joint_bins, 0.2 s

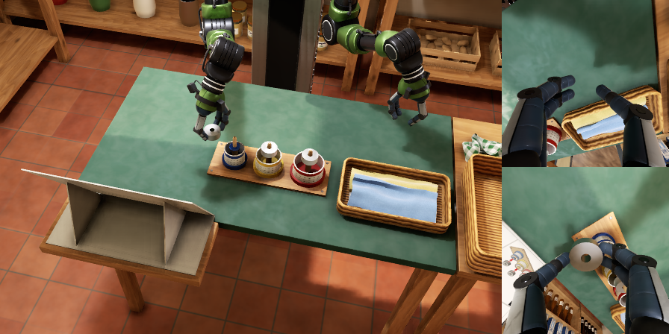R joints -20 15 107 -28 -92 -142, 562 -97 153, 0 0 -100, -90 44 0, 39, tips 0 -29 145, 12 27 147, -12 28 146. L joints 34 -11 132 -16 -84 -158, 347 440 127, 0 0 -100, 50 86 0, 31, tips 0 25 145, 12 -23 146, -12 -23 147. Torso joints 690. Base. Camera 1524 223 1187, -63 -13 -76, -22 97 1

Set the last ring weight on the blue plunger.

121 127 128 127 128 129 50 128 128 128 128 128 128 128 128 128 128 128 128 128 128 128 63 128 128 128 128 128 128 128 128 128 128 128 128 128
